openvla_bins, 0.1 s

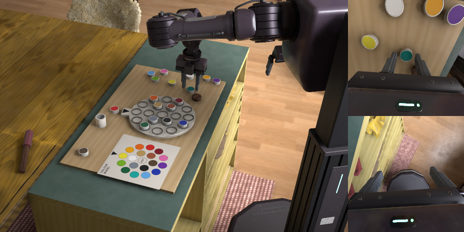R 423 -177 1914, -8 60 79, 98 -10 17, 110. L 64 -117 1906, -2 80 60, 96 19 -22, 42. Base. Camera 1100, 2 -80 -61

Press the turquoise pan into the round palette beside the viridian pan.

128 128 128 128 128 128 255 128 129 129 128 128 128 55 128 128 128
